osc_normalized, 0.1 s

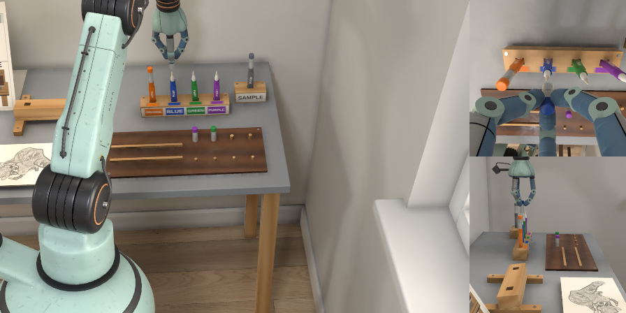R 570 120 993, 0 0 -100, -1 -100 0, 9, tips 0 -13 146, 11 6 146, -11 6 147. Base. Camera -658 -606 2015, 65 29 -70, 41 -91 1

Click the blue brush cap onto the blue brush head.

[0.008, 0.005, -0.057, 0.000, 0.000, 0.000, 1.00, 0.000, 0.000, 0.000, 0.000, 0.000, 0.000, 0.000, 0.000, 0.000, 0.000, 0.000, 0.000]
